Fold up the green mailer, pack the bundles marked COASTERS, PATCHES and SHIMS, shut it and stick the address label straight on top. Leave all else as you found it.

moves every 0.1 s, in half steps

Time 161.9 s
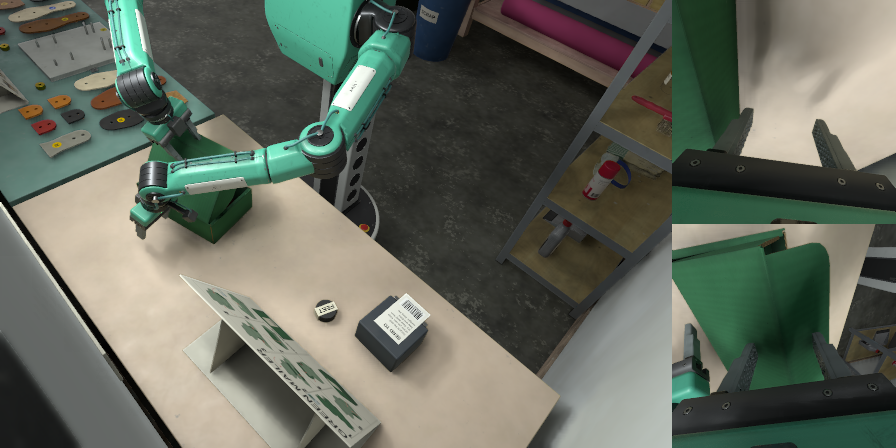C550 R425696475532593519548467581064e385621552 L404732440471594518450501414070e510659444

L507500525500502503500
hold
L502498503
hold
R500500503498500501493
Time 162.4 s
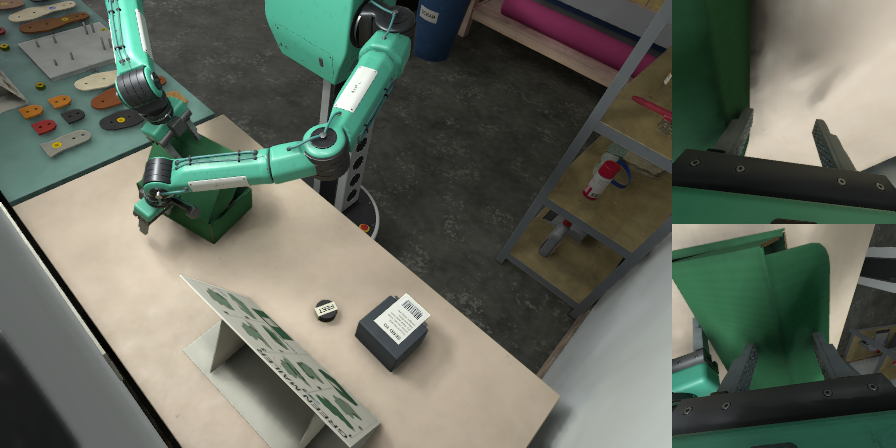C550 R425696475532593519548467581064e385621552 L405732443470594518449500414070e511660443

R500504503491500507500
R501510504481500512500
R501512504477500513500
R501512504477500513492
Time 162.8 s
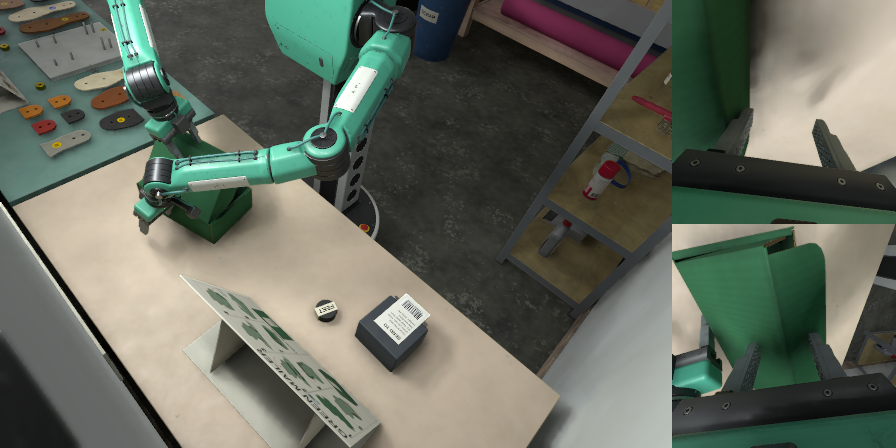C550 R425697475526596511550477583057e383618555 L405732443470594518449500414070e511660443

R501514504475500514500e491480517
R501516504474500515500
R502516506472500517500
R501518507472500517495
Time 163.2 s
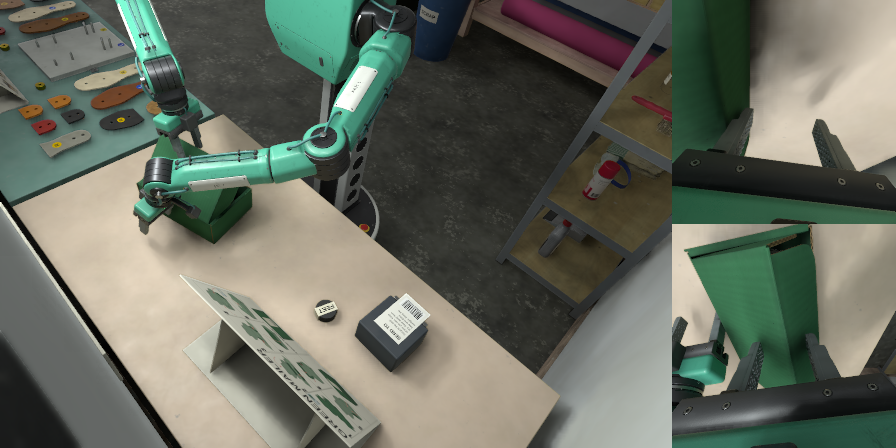C550 R426700476514599491552501585049e380613560 L405732443470594518449500414070e511660444

R501518507474500515500
R501520507475500514500e502480506
R502518506475500514500e504478505
R503520508474500515500
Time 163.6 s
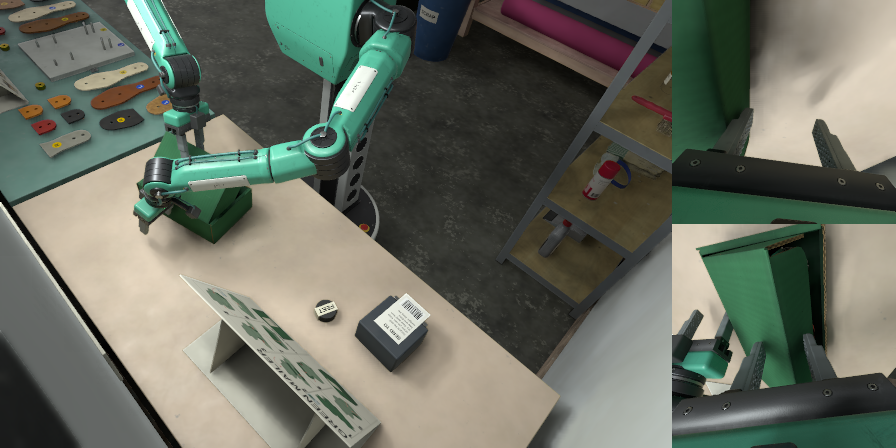C550 R426703477505597475551519584045e380608562 L405732443470594518449500414070e511660444

R504526512471500518500
R507532515468498520497
R507532515469498519506
R508532514474500515490
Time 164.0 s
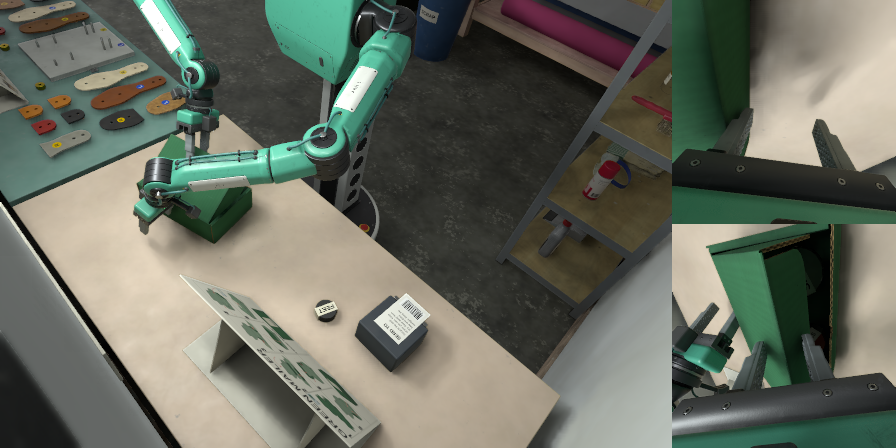C550 R428709479491588453546546576041e380609562 L405732443471594518449500414070e511660444

R507528512479500512500
R507522509483500508512
R507522509489500506500
R507520509494500502511
